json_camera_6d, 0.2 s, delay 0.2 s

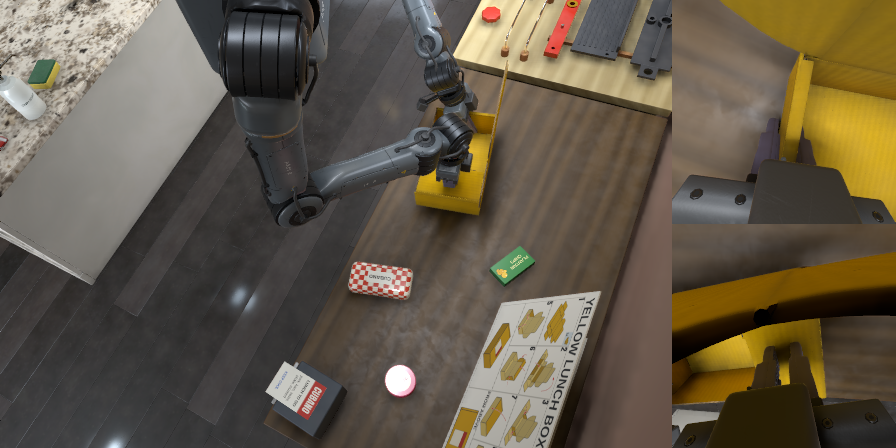R 277 -110 1267, 19 36 91, -27 91 -30, 15. L 368 -266 1420, 54 47 70, -28 88 -38, 13. Base. Camera 2015, -17 -45 -88
{"right": {"position": [0.277, -0.110, 1.267], "rotation": [0.944, 0.188, -0.272, -0.270, 0.913, -0.304], "gripper": 0.015}, "left": {"position": [0.368, -0.266, 1.420], "rotation": [0.798, -0.011, -0.603, -0.276, 0.883, -0.381], "gripper": 0.013}, "base": [0.000, 0.000, 0.000]}

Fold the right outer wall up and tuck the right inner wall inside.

{"right": {"position": [0.272, -0.093, 1.261], "rotation": [0.943, 0.187, -0.274, -0.287, 0.876, -0.388], "gripper": 0.050}, "left": {"position": [0.368, -0.262, 1.425], "rotation": [0.792, -0.016, -0.610, -0.271, 0.887, -0.374], "gripper": 0.009}, "base": [0.000, 0.000, 0.000]}
